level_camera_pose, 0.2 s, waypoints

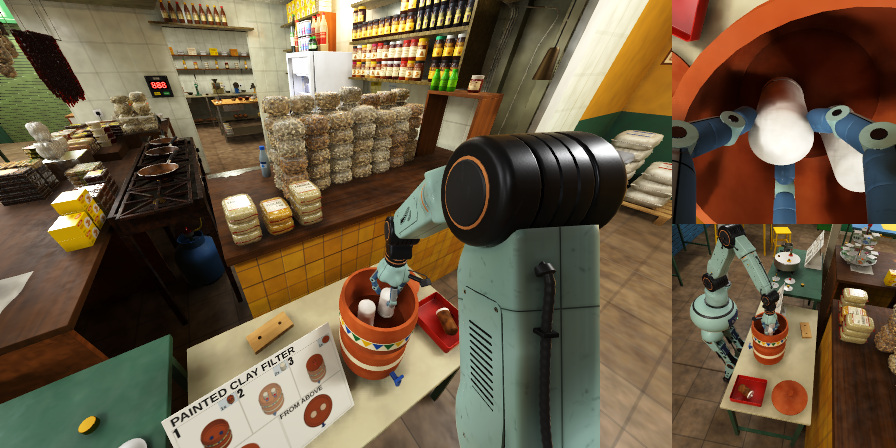R 164 585 444, 0 100 0, -89 0 -45, 44, tips 0 -32 146, 25 14 146, -25 15 146. Base. Camera 889, 0 58 82, 100 0 0
R541646361500600500411500455044t500500500i500500500m500500500 B500500500

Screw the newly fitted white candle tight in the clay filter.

R541646361500600500403500476029t500528488i469481480m532481480
